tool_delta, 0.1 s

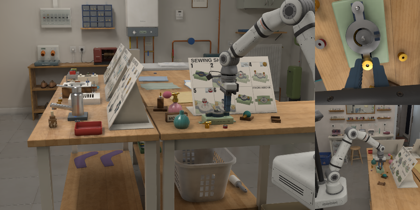R 311 396 1670, -1 100 0, -7 0 100, 17. Base. Camera 460, 0 22 98, 100 0 0

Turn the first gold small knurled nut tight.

R501501499500500559483
